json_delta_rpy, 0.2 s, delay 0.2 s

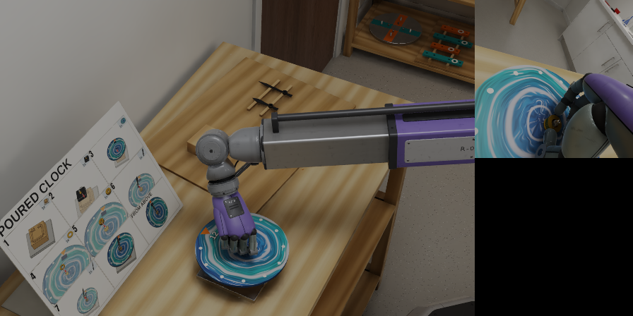R 652 235 71, 1 0 -100, -65 76 -1, 8, tips 18 28 105, 18 67 105, 7 36 87, -8 31 78, -18 32 70. Base. Camera 390 1247 1369, 18 -69 -70, -96 -27 1

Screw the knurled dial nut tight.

{"arm": {"position": {"x": -0.1, "y": 0.6, "z": -0.7}, "rotation": {"roll": -0.1, "pitch": 0.1, "yaw": 3.3}, "grip": 0.03, "thumb": {"thumb_x": 0.4, "thumb_y": -3.9, "thumb_z": 0.6}, "index": {"index_x": 1.0, "index_y": -1.2, "index_z": 0.4}}}
